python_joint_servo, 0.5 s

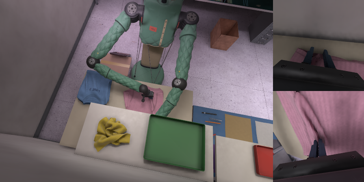R joints 67 33 -97 109 -109 51 77, 637 63 35, 0 47 -88, 0 -88 -47, 4. L joints 78 3 -121 33 57 -38 -121, 1168 93 30, 71 18 -68, 0 -97 -25, 32. Torso joints 738. Camera 1159 -45 1434, -38 -3 -93, -18 98 4
right.servo_j([1.170, 0.577, -1.688, 1.902, -1.910, 0.893, 1.348])
right.gripper.move(0.004)
left.servo_j([1.366, 0.054, -2.116, 0.579, 0.992, -0.658, -2.106])
left.gripper.move(0.032)
torso.move(0.738)

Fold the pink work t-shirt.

right.servo_j([1.197, 0.598, -1.701, 1.922, -1.895, 0.914, 1.349])
right.gripper.move(0.040)
left.servo_j([1.386, 0.049, -2.144, 0.608, 1.011, -0.661, -2.080])
torso.move(0.739)
